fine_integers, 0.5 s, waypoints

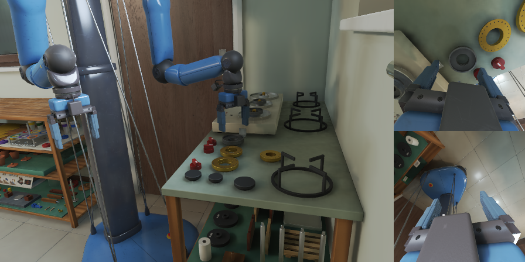R 215 -220 129, 0 0 -100, 0 -100 0, 94. L 382 272 70, -1 1 -100, -23 -97 0, 93. Base. Camera 1010 -464 384, -71 63 -32, 68 73 -7
21525,-22004,12875,31413,-1,-6,9400,38218,27163,7043,-31162,3576,96,9318,0,0,0

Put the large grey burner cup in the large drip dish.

21516,-21993,12877,31415,-1,-4,9400,38494,26226,5656,-31213,3684,57,9318,4,-5,-3
